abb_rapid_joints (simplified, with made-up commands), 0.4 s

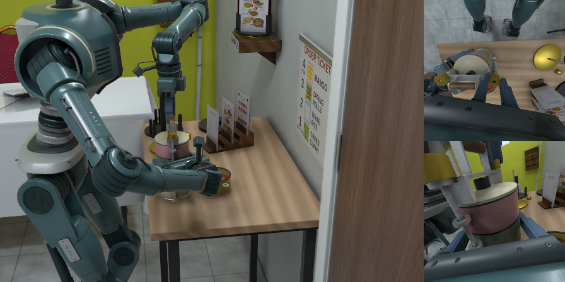R joints 43 42 -79 87 -35 71 -111, 302 -47 108, -52 84 -12, 85 53 0, 95. L joints 97 17 -96 123 -87 83 100, 294 9 221, 0 0 -100, 9 100 0, 24. Torso joints 457. Base. Camera 463 -1502 812, -3 91 -41, 100 3 -1
T_ROB_R: MoveAbsJ [43.2,41.5,-79.4,87.2,-34.6,71.4,-111.2], v10, fine, tool0;
T_ROB_R: g_MoveTo 95.3;
T_ROB_L: MoveAbsJ [96.6,17.4,-96.3,122.8,-87.4,82.9,99.7], v10, fine, tool0;
T_ROB_L: g_MoveTo 24.5;
Set_torso [457.2];
Set_base [0.0,0.0,0.0];

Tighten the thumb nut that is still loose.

T_ROB_R: MoveAbsJ [43.3,41.5,-79.5,87.2,-34.7,71.4,-110.9], v10, fine, tool0;
T_ROB_R: g_MoveTo 90.5;
T_ROB_L: MoveAbsJ [95.3,17.3,-95.2,122.6,-88.1,84.4,46.9], v20, fine, tool0;
T_ROB_L: g_MoveTo 18.5;
